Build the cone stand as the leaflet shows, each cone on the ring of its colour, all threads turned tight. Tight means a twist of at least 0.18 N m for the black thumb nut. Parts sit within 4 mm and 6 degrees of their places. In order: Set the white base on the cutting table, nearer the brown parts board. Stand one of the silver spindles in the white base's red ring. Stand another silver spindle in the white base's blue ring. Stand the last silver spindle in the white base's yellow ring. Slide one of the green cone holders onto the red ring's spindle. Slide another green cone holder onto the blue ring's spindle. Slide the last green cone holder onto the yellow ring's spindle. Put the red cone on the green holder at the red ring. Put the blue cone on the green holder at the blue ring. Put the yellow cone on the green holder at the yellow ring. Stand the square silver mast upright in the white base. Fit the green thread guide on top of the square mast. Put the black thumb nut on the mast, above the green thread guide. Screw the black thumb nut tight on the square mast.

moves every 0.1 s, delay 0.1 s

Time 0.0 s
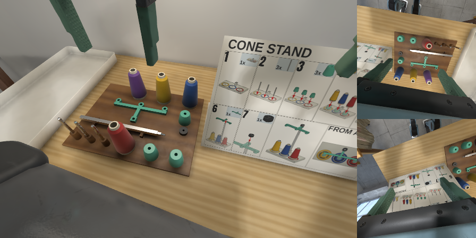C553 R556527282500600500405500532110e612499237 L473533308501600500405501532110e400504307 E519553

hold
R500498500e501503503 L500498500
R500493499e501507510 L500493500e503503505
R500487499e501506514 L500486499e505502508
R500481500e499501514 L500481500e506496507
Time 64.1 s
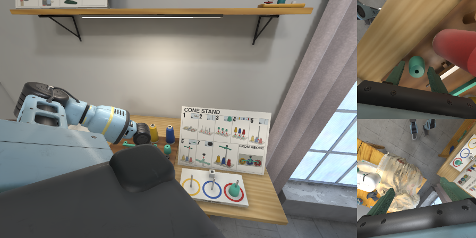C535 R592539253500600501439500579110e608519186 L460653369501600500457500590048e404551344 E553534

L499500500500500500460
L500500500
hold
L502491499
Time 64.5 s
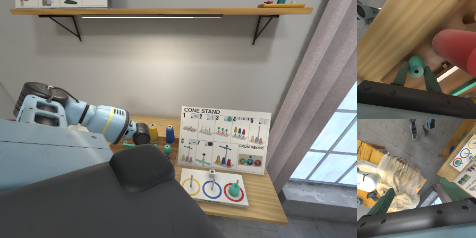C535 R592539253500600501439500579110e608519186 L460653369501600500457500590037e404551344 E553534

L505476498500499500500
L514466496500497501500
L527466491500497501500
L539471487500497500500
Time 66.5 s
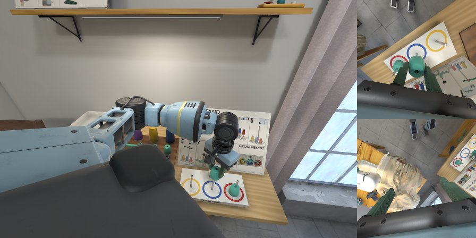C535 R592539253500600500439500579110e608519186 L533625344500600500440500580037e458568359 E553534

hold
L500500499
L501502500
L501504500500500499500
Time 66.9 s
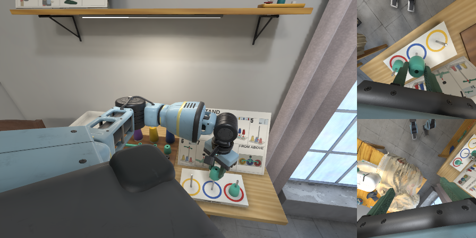C535 R592539253500600501439500579110e608519186 L533625344500600500439500580037e458568360 E553534

L501508500
L500511500
L500516500
L501521501
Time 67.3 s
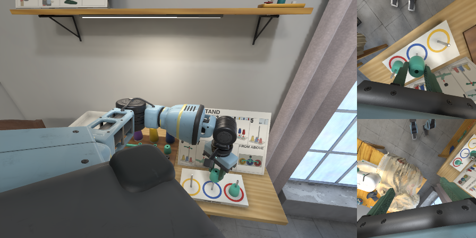C535 R592539253500600501439500579110e608519186 L534629344501600500439501580037e458569359 E553534

L501528500
L500533500
L500532500
L500526500
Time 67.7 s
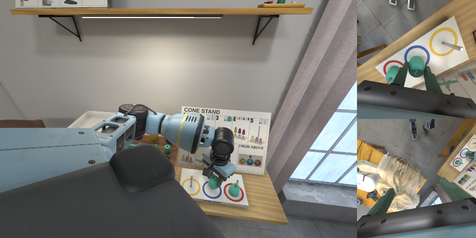C535 R592539253500600501439500579110e608519186 L534642344500600500439500579037e459574358 E553534

L500519500
L500513500
L500507500
hold
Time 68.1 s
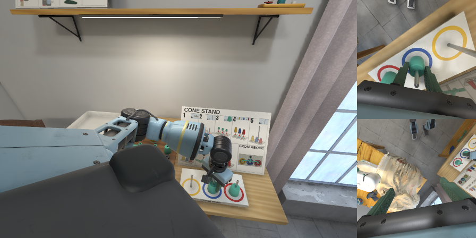C535 R592539253500600501439500579110e608519186 L534649344501600500439500580037e459578357 E553534

hold
L500501500500500500527
hold
hold
hold
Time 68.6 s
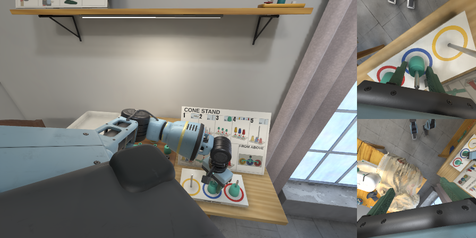C535 R592539253500600501439500579110e608519186 L534650344501600500439500580054e460578357 E553534

hold
hold
L500490500
L500473500e498486504
L500457501e496479506
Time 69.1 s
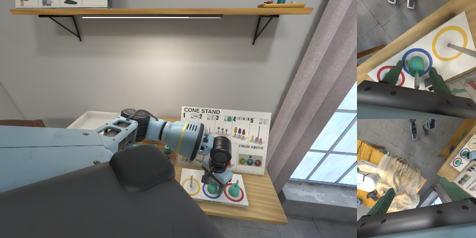C535 R592539253500600500439500579110e608519186 L534648344501600500439500580064e459578357 E553534

L498448503501500499500
L490455512501500498500
L477470526502500497500
L467484537503500496500
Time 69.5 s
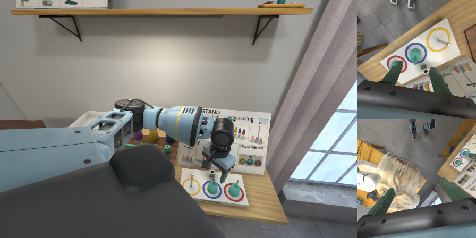C535 R592539253500600501439499579110e608520186 L532629347503600501439501580064e455569360 E553534

L463491542504500496500
L463495543504500496500
L463495543504500496500
L463495543503500495500
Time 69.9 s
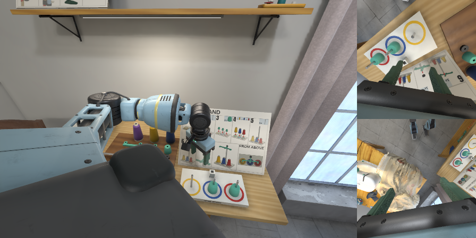C535 R592539253500600501439500579110e608520186 L517624363509599506439500580064e436563358 E553534

L462496543503500495500
L463496543504500496500
L463495543504500496500
L464498542504500495500
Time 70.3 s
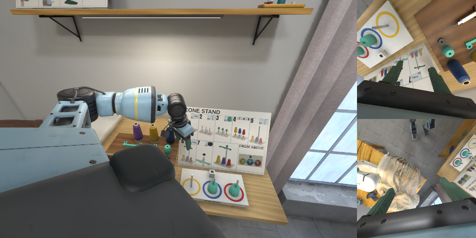C535 R592539253500600501439500579110e608520186 L501622382516598511440500580064e420557353 E553534

L463504542504500495500
L469518535504500496500
L479536525504499496500
L489545514503500496500
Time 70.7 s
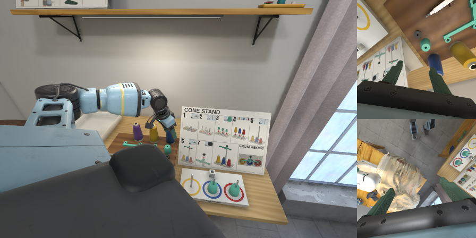C535 R592539253500600501439499579110e608520186 L486624399522596517440500580064e412553349 E553534

L496542505503500496500
L500529500
L501514499
hold
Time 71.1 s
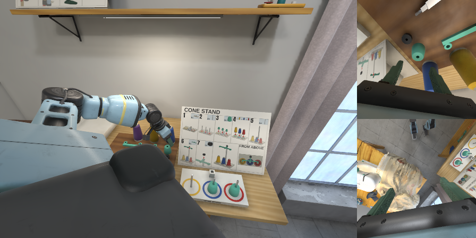C535 R592539253500600501439500579110e608520186 L483641403527594521440500580064e413556349 E553534

L500500500
hold
L500506500
L500516500
L500524500
